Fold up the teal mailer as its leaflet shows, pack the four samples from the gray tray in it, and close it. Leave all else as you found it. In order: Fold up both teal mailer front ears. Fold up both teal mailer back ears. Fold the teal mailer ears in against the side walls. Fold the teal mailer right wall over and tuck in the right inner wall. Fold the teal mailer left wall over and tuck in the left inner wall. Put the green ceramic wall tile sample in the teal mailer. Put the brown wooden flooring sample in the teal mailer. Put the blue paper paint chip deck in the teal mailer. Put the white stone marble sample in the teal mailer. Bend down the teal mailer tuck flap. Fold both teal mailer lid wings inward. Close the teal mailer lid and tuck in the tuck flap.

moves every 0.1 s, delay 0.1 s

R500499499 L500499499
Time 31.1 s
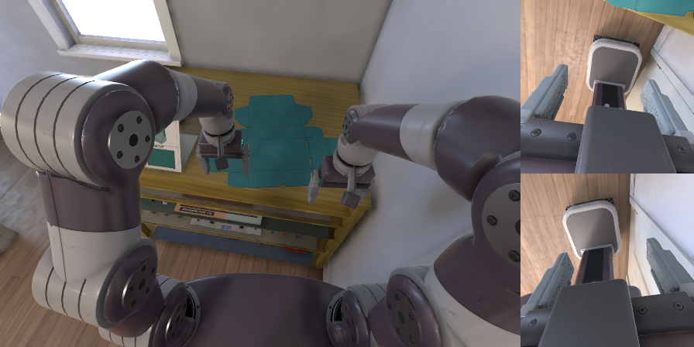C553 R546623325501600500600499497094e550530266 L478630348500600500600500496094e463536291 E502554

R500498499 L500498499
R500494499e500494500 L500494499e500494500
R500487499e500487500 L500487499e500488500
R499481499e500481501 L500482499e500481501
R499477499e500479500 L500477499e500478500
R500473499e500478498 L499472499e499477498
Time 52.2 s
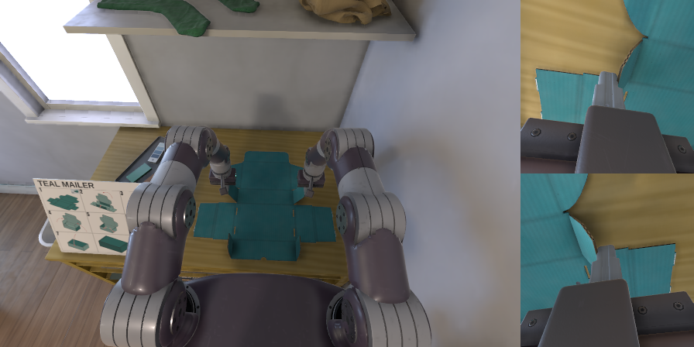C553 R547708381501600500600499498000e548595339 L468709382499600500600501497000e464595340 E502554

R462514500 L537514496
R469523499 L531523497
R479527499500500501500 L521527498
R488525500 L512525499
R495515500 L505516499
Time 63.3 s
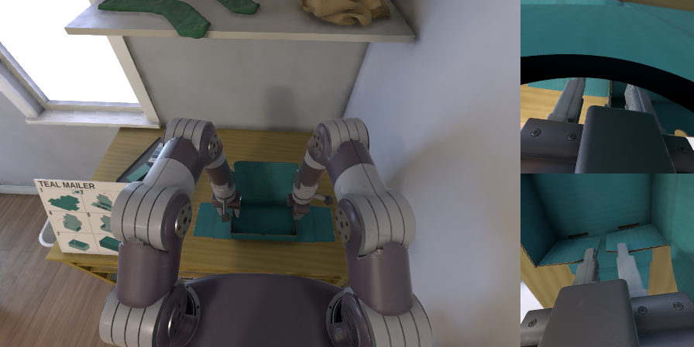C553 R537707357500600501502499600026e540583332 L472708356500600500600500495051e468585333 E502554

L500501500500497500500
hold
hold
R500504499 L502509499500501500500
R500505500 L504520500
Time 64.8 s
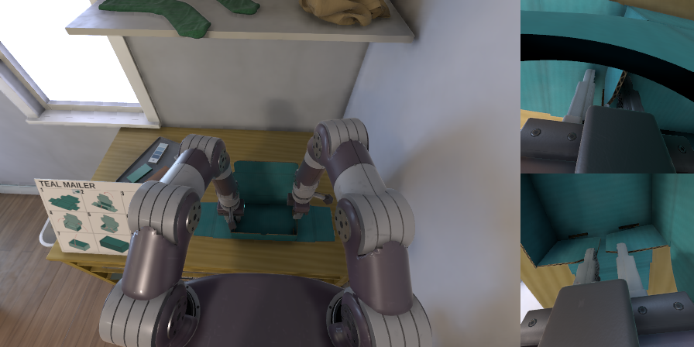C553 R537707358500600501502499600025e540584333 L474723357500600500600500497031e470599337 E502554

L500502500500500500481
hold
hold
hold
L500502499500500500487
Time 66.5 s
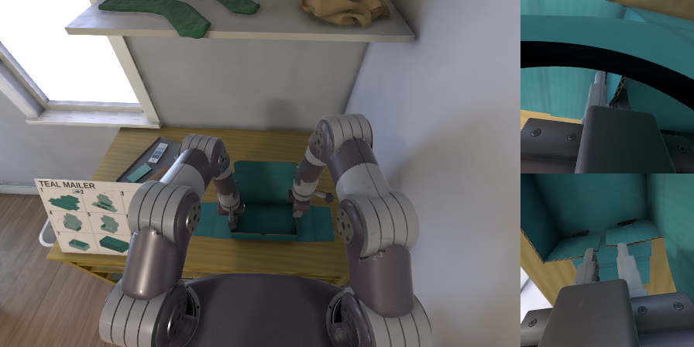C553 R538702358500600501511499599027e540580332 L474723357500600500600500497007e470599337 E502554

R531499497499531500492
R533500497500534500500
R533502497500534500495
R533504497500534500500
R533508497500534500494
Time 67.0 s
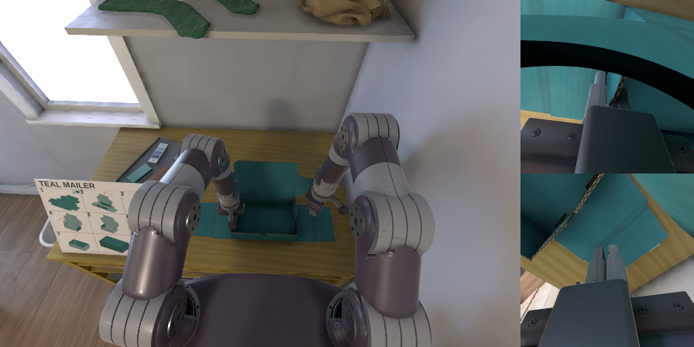C553 R554702356500600500563500577006e551579332 L474723357500600500600500497007e470599336 E502554

R533512498500534499500
R532515498499534499500
R532517499500534500500
R532519499500533500500
R528521499500529499500
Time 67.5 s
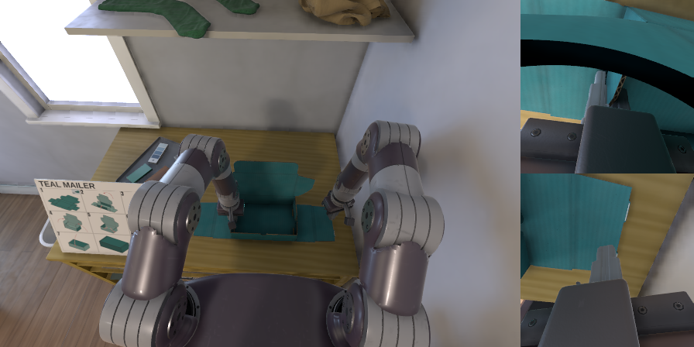C553 R573711355500600500598500520000e567587333 L474723357500600500600500497007e470599336 E502554

R522522499500523499500
R512522499500513499500
R503522499500505500500
R499518499
R499513500
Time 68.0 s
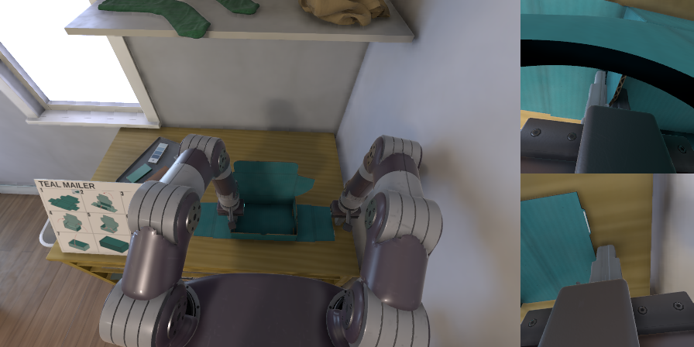C553 R579721355500600499600500497000e572597334 L474723357500600500600500497007e470599336 E502554

R500506500501500499500
R499502500
hold
hold
R495501501
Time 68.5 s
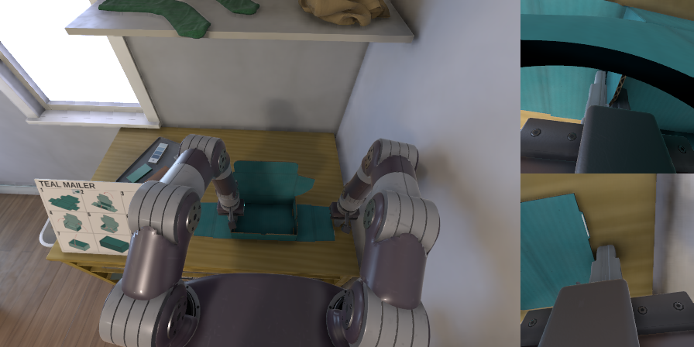C553 R579723355501600500600499497000e572600335 L474723357500600500600500497007e470599337 E502554

R491501502
R490500502
R493499501
R495494500
R495488499
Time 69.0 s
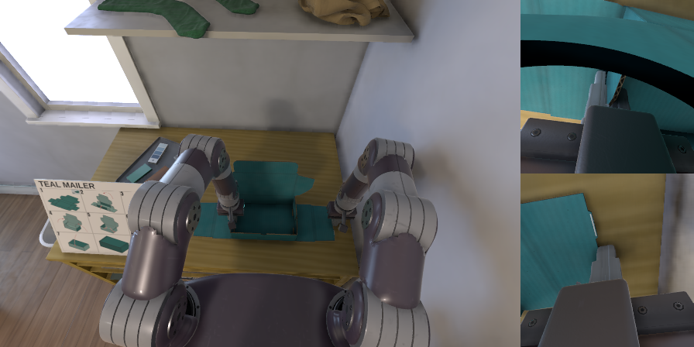C553 R576723356501600500600499497000e569599335 L473723357500600500600500497007e470599336 E502554

R492481499
R488478499
R482477500
R478479499499499502500
R478487498499499509500
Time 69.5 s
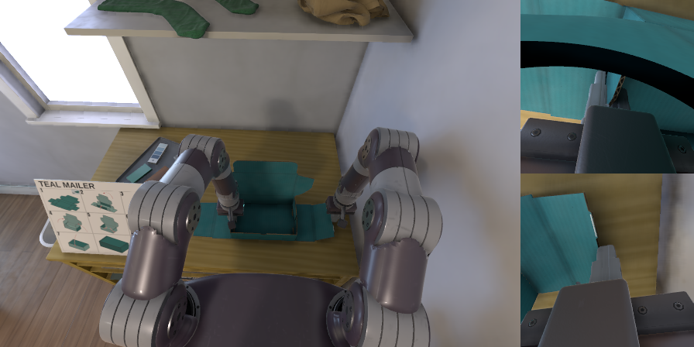C553 R571711356501600500600499497000e565588334 L473723357500600500600500497007e469599337 E502554

R481497498500500516540
R485507498500500518540
R491508502501500516540
R495504502501500510512
hold
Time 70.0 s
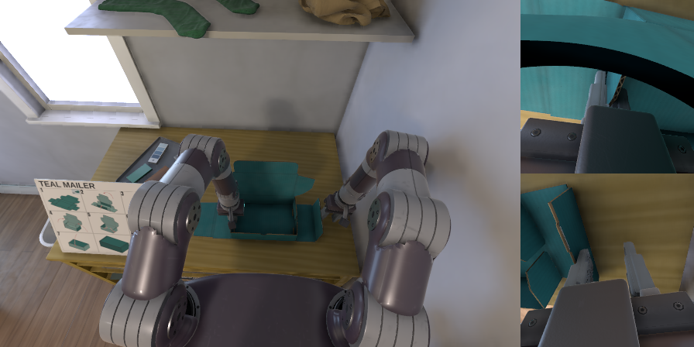C553 R566712356478597500597522498044e570591332 L474723357500600500600500497007e470599336 E502554

R498500500
hold
hold
hold
R498507499500500498500
R497514499500500496500
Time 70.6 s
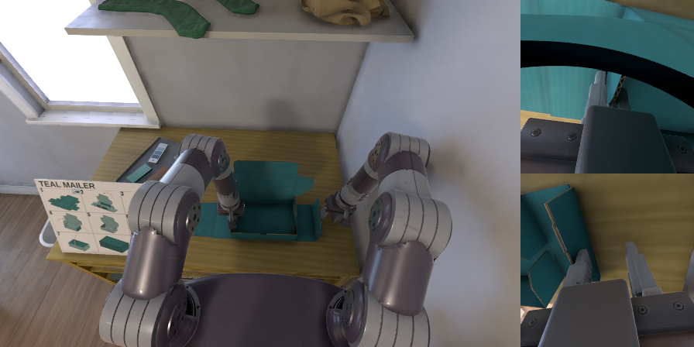C553 R566713356476597501597524498045e572592331 L474723357500600500600500497007e470599336 E502554

R495518499500500495500
R494517499500500495500
R492500500500501501500
R488483500500500506500
R482474500500500509500
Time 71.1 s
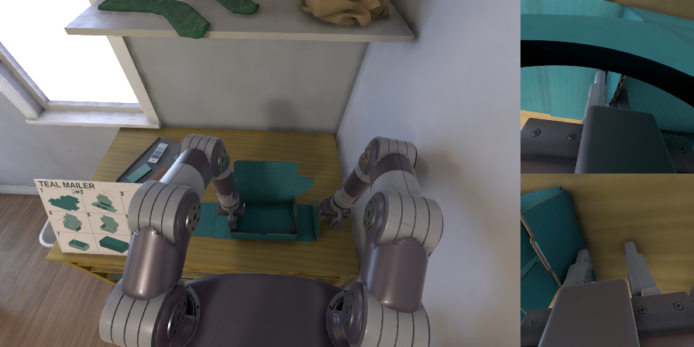C553 R563717356479598501598521497044e569595332 L473723357500600500600500497007e470599336 E502554

R477473500500500509500
R472477500
R469481500
R466487500500500501500
R465493500
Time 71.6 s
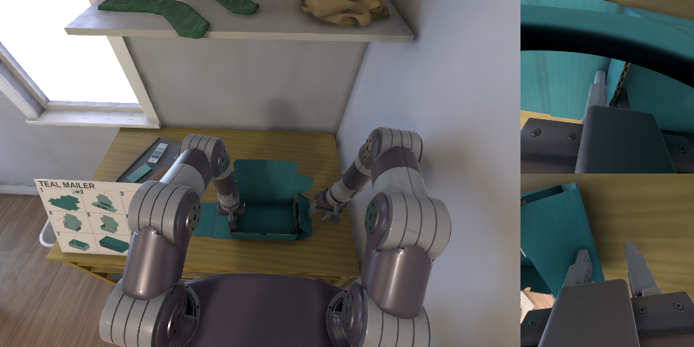C553 R553706356470595501595530497044e564587331 L474723357500600500600500497007e470599337 E502554

R465498500
R466501500499500499500
R470507500499499495500
R475512498498499490500
R483516491491498486500
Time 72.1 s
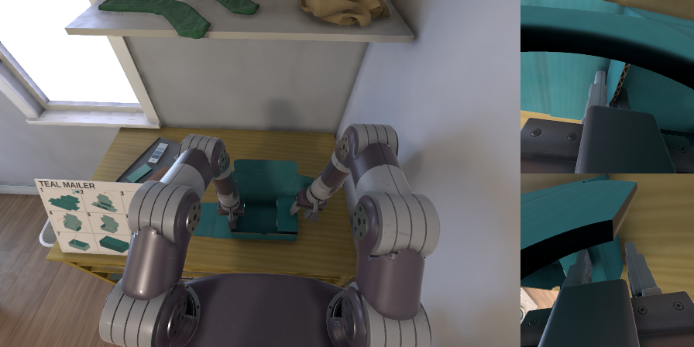C553 R535706357473596500596527497045e548585332 L474723357500600500600500497007e470599337 E502554

R491517485484498483500
R499518479478497484496
R505517473474497488500
R508514471473498493484
R508510475476499498500
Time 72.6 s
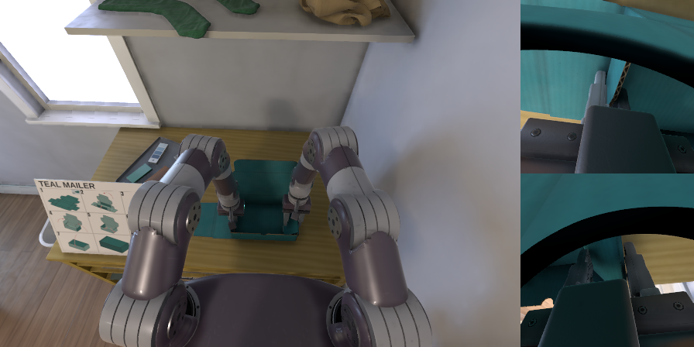C553 R533714349496596471600503497042e539595338 L474723357500600500600500497007e471599336 E502554

R507507482483500500485
R505504489491500500500
R503502492497500499493
hold
R502501496499499499492
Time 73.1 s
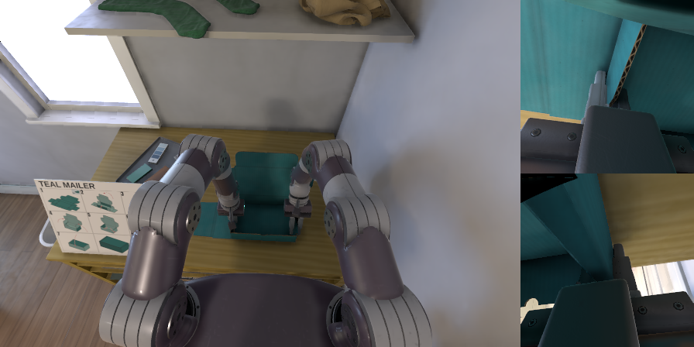C553 R535716342498586450600501497017e540605340 L474723357500600500600500496007e470599336 E502554

hold
R501501497
R501503497
R501507497
R501513497499500499504
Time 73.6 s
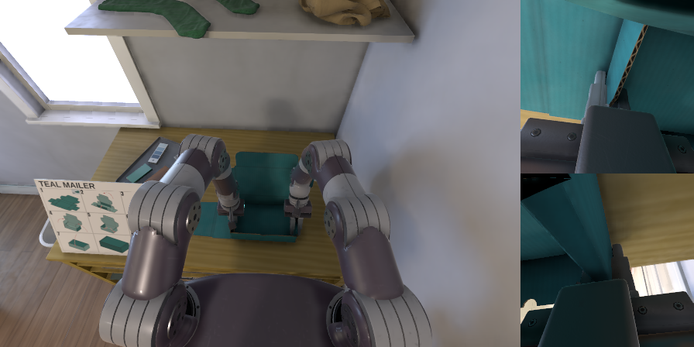C553 R535716342498586449600501497014e540605340 L474723357500600500600500496007e470599336 E502554

R501518497
R501518497
R500516495
hold
hold
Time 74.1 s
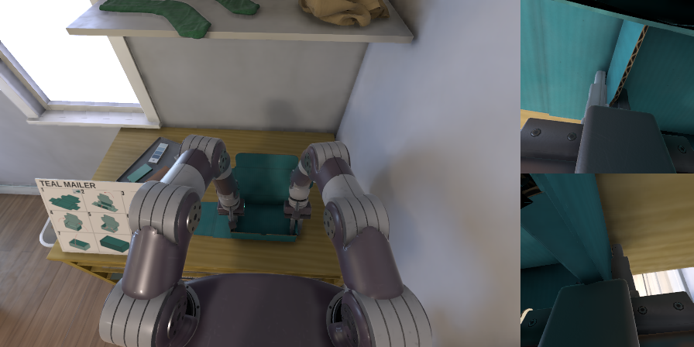C553 R536719344499589454600500498015e540607341 L474723358500600500600500497007e470599338 E502554

hold
R500512494493500500510
R500513494493500500504
R500514494
hold
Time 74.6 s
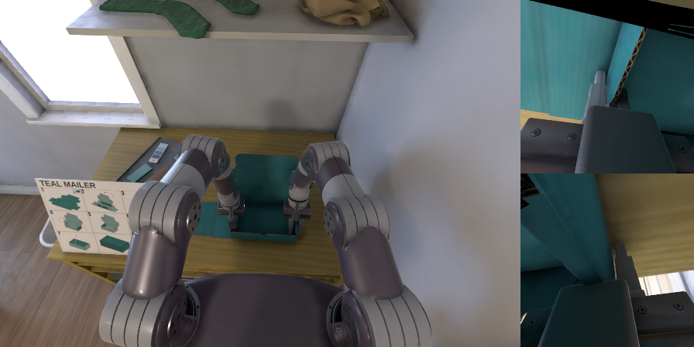C553 R536720345499590456600500497018e540606341 L474723358500600500600500497007e470599338 E502554

hold
R501512492
hold
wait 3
R500505493 L499504499
R500499494488500500489 L500501499
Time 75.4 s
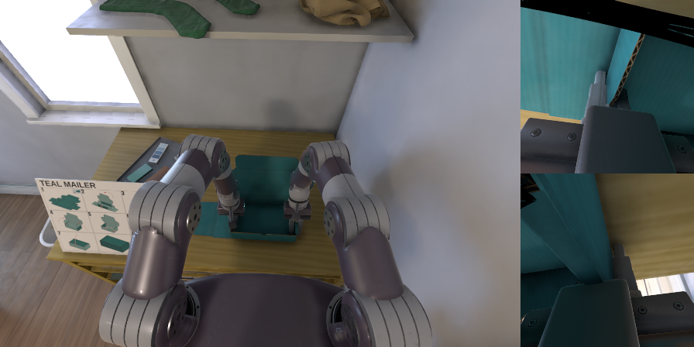C553 R536720345499590457600500497018e540606341 L474723358500600500600500497007e470599338 E502554

R500499495
hold
hold
R501503497 L501501499
R506503496 L506501498
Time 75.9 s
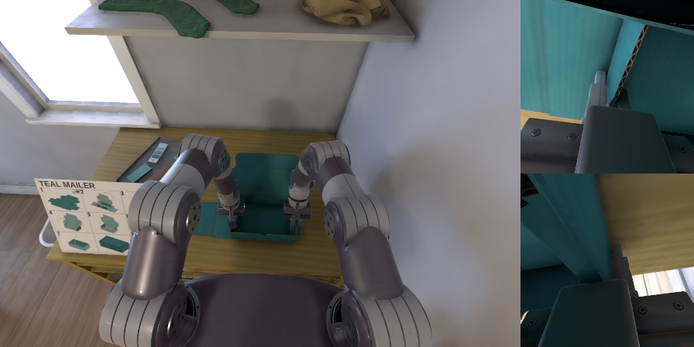C553 R536719343499588453600499497014e540606340 L474723357500600500600500497007e470599337 E502554

R513503496494500501500 L513501498
R519503495 L520501498
R523503494 L523501499
R523503493 L521501498
R519503493 L518501498
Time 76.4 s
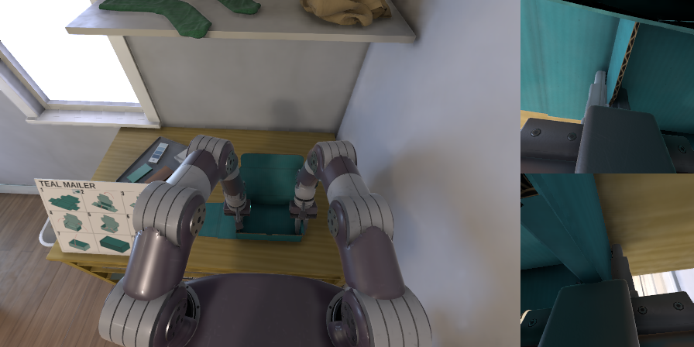C553 R543719343499588453600500499014e546606340 L482723356500600500600500497007e477599335 E502554

R511502493 L511501499
hold
hold
hold
R502503495 L500499499500500500525
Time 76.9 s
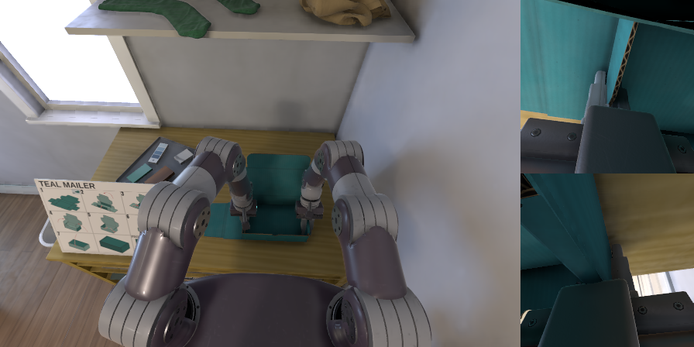C553 R547719343499588453600500499014e548606340 L485723356500600500600500497007e479599334 E502554

R501504495 L500497500
R500505496 L499495500
R500506496 L499492500
L499484500
L498473500
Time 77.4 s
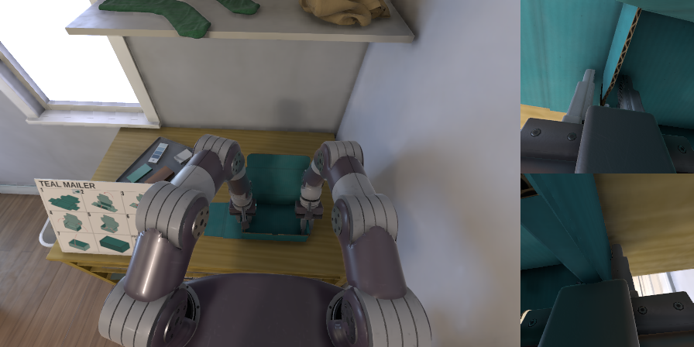C553 R546719344499589454600500498014e548606341 L485719356500600500600500497032e478596334 E502554

L497460500
R501505496 L493454500500499500504
L477466500
L460485501499500500486
L448501503
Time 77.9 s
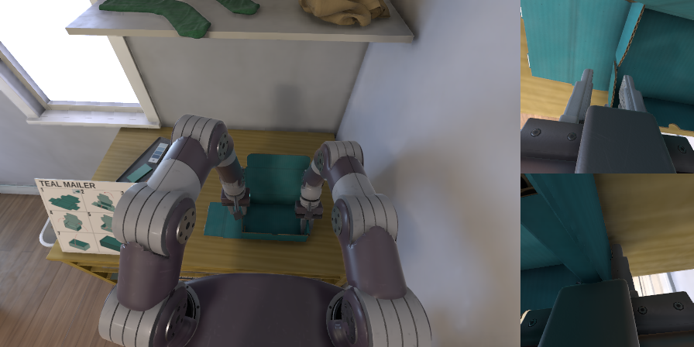C553 R546719344499589454600500498014e547606341 L478702356500600501600500497033e474581331 E502554

L444509504500500501488
L444518502
L447524502500500501497
L452529502
L460530502500500501495
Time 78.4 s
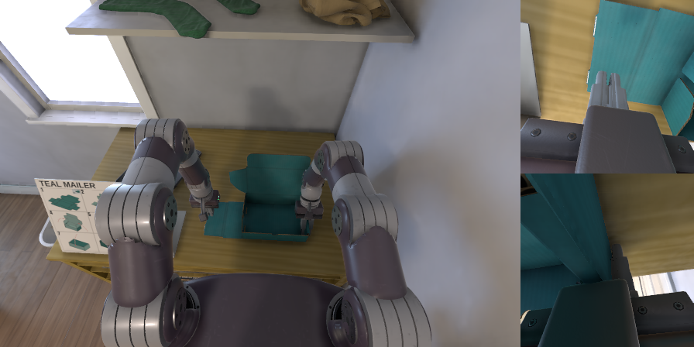C553 R546719344499589454600500498014e548606341 L451710357501600500600499497004e454585334 E502554

L476529501
L490528501
L498522500
L500515500
L501507500
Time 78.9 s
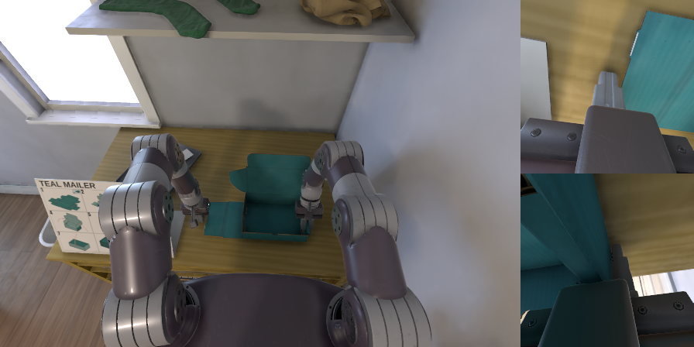C553 R546719344499589454600500498014e548606341 L442724357500600500600500497000e446599337 E502554

hold
hold
L507502503
L511501504500501500500
L511500504
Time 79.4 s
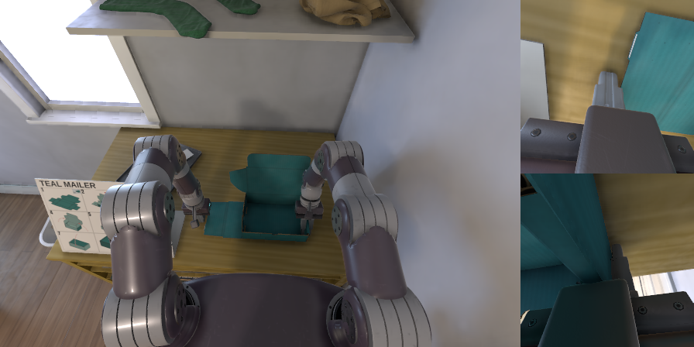C553 R547719344499589454600500497014e548606341 L444724358500600500600500497000e447600338 E502554

L508499502
L505494501
L504488500
L507482500
L510478499
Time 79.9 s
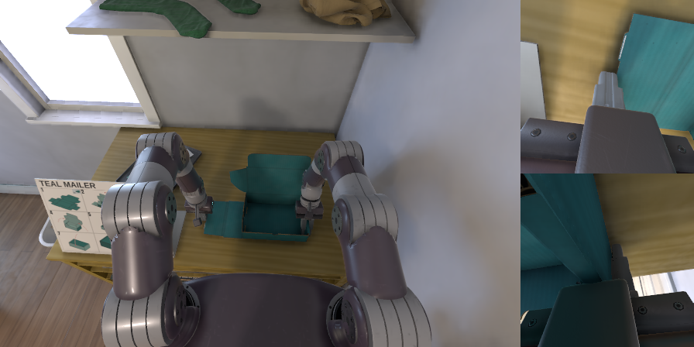C553 R547719344499589454600500497014e548606341 L446719358500600500600500496000e449596337 E502554

L516476499
L522478499500500498500
L522487498499500491500
L519497499499500484540
L514506499499500482540
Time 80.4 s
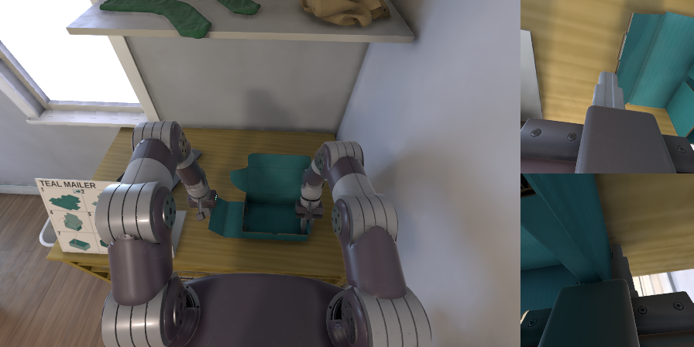C553 R547719344499589454600500498014e548606341 L453711358509600499599491496002e450588335 E502554

R500505495 L509508502500500484540
L505505501500500490512
hold
hold
hold
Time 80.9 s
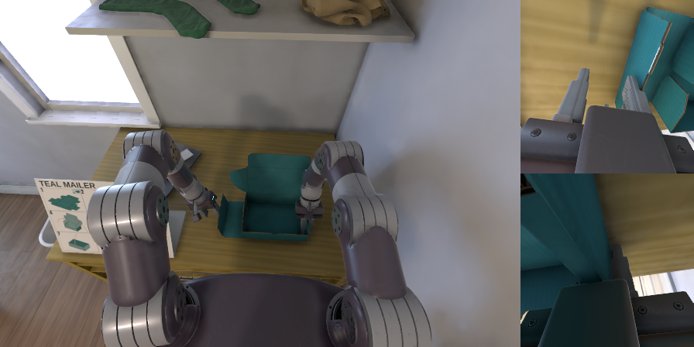C553 R547719344499589454600500497014e548606341 L455713358524597499597476496044e446592333 E502554

hold
L503507500500500502500
L504515500500500504500
L505519500500500505500
L506518500
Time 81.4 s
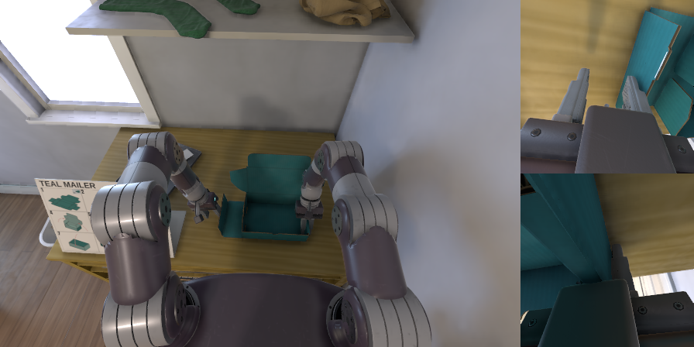C553 R546719344499589454600500497014e548606341 L456718358520598499598480496044e448596335 E502554

L509500501500500499500
L512483500500500494500
L518474499500500491500
L523473499500500491500
L528476499
